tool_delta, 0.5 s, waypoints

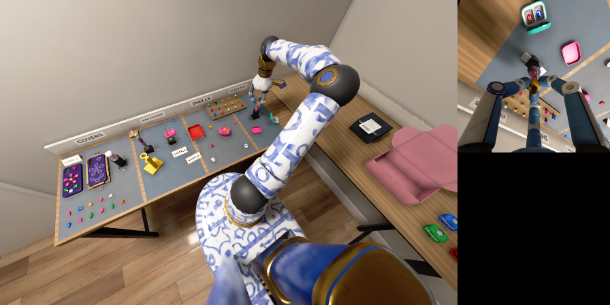R 152 549 615, -1 100 1, -75 0 -66, 15, tips 0 -15 146, 15 8 146, -12 8 146. Base. Camera 1510, 0 87 50, 100 0 0

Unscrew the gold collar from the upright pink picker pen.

R502500501499500368486t500516491i483484488m516493491 B500500500
